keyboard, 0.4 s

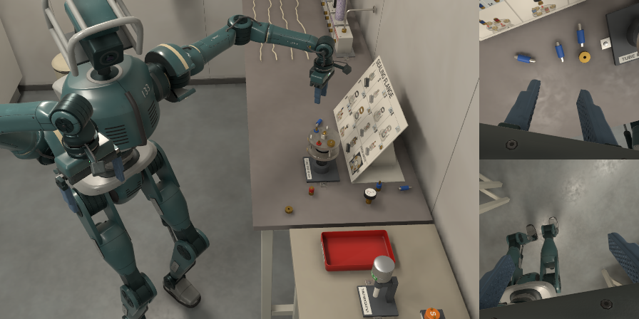R -330 794 749, 0 100 0, -69 0 -73, 110. L 265 1141 1531, 0 100 -1, -51 0 -86, 44. Base. Camera 1337, -2 69 73, 100 3 0

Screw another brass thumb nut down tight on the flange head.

L> a8 f56 s17 q32
